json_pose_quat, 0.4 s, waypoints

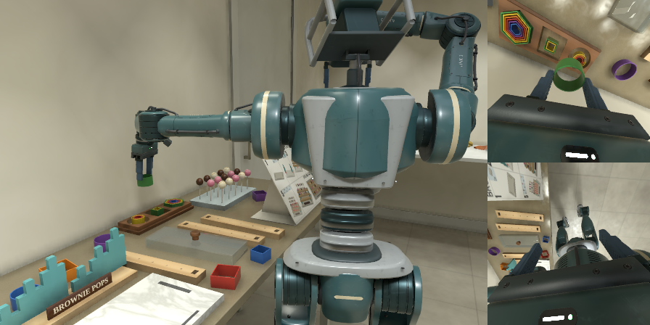R 287 3 502, 0 0 -100, 0 -100 0, 110. L 304 717 195, 1 11 -99, -100 7 0, 56. Base. Camera -926 79 527, 96 20 -21, 20 -98 -2
{"right": {"position": [0.287, 0.003, 0.502], "rotation": [0.000, -1.000, 0.000, -0.001], "gripper": 0.110}, "left": {"position": [0.304, 0.717, 0.195], "rotation": [0.040, -0.680, 0.731, 0.035], "gripper": 0.056}, "base": [0.000, 0.000, 0.000]}

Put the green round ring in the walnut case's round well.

{"right": {"position": [0.288, 0.002, 0.501], "rotation": [0.000, -1.000, 0.000, 0.000]}, "left": {"position": [0.305, 0.717, 0.195], "gripper": 0.054}, "base": [-0.063, 0.010, 0.031]}
